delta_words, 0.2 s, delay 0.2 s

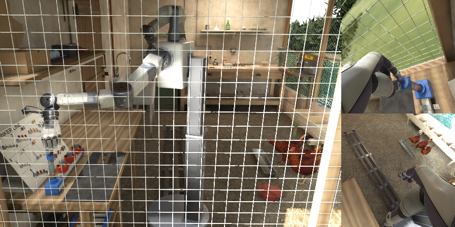R -142 220 2011, -33 92 19, 82 18 55, 96, tips 15 -12 123, 21 106 124, 4 106 125, -13 107 122, -28 104 102. L -519 522 1059, 0 100 0, -28 0 96, 0, tips 9 -43 121, 19 -49 120, 6 -42 68, -10 -41 60, -22 -40 56. Base. Camera 1571, 0 31 95, 100 -1 0

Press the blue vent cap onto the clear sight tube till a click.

R right 1 away 1 tipaway 0 L right 1 up 3 away 2 tipaway 0 open 28t505526504i498473504m500498507r500501505l501501503 B500500500
